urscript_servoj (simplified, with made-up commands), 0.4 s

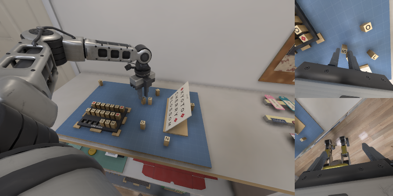R joints 125 52 -90 127 -56 99 -102, 290 -170 264, 0 0 -100, 0 -100 0, 110. L joints 104 62 -113 97 95 -78 111, 453 339 67, 0 0 -100, 98 -21 0, 26. Torso joints 349. Base. Head 37 40. Camera 108 51 432, 61 46 -65, 60 -80 0
right: servoj([2.1869, 0.9025, -1.5709, 2.2123, -0.9705, 1.7199, -1.7843])
right: rq_move(0)
left: servoj([1.8064, 1.0758, -1.9734, 1.6849, 1.6571, -1.3657, 1.9406])
left: rq_move(195)
set_torso([0.349])
set_base([0.000, 0.000, 0.0000])
set_head([0.6481, 0.7015])

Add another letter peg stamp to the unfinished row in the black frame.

left: servoj([1.7625, 1.0681, -1.9805, 1.6754, 1.6345, -1.3223, 1.9432])
set_base([0.000, 0.000, -0.0002])
